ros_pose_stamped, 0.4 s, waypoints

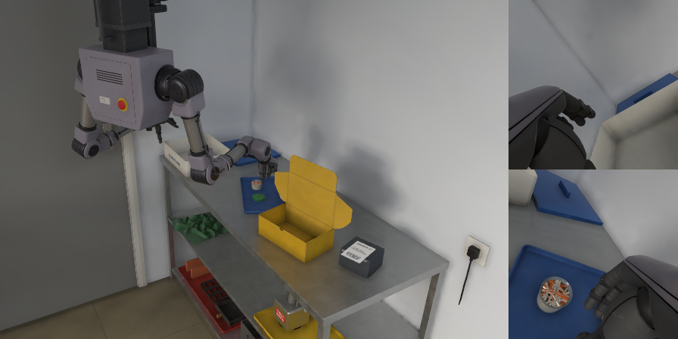R 518 -276 935, 1 1 -100, 98 20 2, 27, tips 15 26 125, 22 68 125, 5 68 125, -11 40 66, -27 38 60. L 519 301 1034, 49 -10 -87, -85 18 -50, 96, tips 15 12 123, 26 -105 124, 5 -106 125, -16 -106 122, -40 -102 103. Base. Camera -1144 -1204 1876, 78 46 -43, 52 -86 2
right_pose: {position: {x: 0.5179, y: -0.2762, z: 0.9350}, orientation: {x: 0.634, y: 0.773, z: 0.007, w: 0.003}}
right_gripper: {position: 0.0269}
right_thumb: {thumb_x: 0.0150, thumb_y: 0.0261, thumb_z: 0.1246}
right_index: {index_x: 0.0223, index_y: 0.0679, index_z: 0.1253}
right_middle: {middle_x: 0.0050, middle_y: 0.0682, middle_z: 0.1253}
right_ring: {ring_x: -0.0113, ring_y: 0.0401, ring_z: 0.0658}
right_little: {little_x: -0.0271, little_y: 0.0377, little_z: 0.0596}
left_pose: {position: {x: 0.5186, y: 0.3009, z: 1.0341}, orientation: {x: -0.609, y: 0.750, z: -0.201, w: 0.163}}
left_gripper: {position: 0.0960}
left_thumb: {thumb_x: 0.0150, thumb_y: 0.0120, thumb_z: 0.1231}
left_index: {index_x: 0.0259, index_y: -0.1054, index_z: 0.1244}
left_middle: {middle_x: 0.0050, middle_y: -0.1062, middle_z: 0.1253}
left_ring: {ring_x: -0.0161, ring_y: -0.1063, ring_z: 0.1217}
left_little: {little_x: -0.0397, little_y: -0.1020, little_z: 0.1032}
base: {forward: 0.0000, left: 0.0000, turn_left: 0.000}

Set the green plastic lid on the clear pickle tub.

right_pose: {position: {x: 0.4971, y: -0.2782, z: 0.9197}, orientation: {x: 0.659, y: 0.752, z: 0.007, w: 0.003}}
right_gripper: {position: 0.0611}
right_thumb: {thumb_x: 0.0151, thumb_y: 0.0075, thumb_z: 0.1246}
right_index: {index_x: 0.0240, index_y: 0.0861, index_z: 0.1253}
right_middle: {middle_x: 0.0050, middle_y: 0.0861, middle_z: 0.1254}
right_ring: {ring_x: -0.0115, ring_y: 0.0403, ring_z: 0.0658}
right_little: {little_x: -0.0272, little_y: 0.0377, little_z: 0.0597}
base: {forward: 0.0000, left: -0.0001, turn_left: 0.000}
